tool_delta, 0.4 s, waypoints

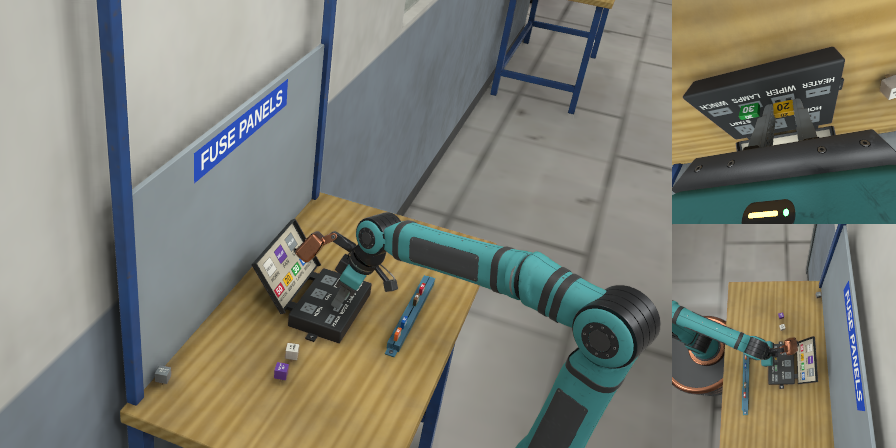R 114 1184 1492, -31 94 13, -38 1 -93, 26. Camera 2108, 5 55 84, 100 -9 0

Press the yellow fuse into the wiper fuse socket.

R506500519500500500474
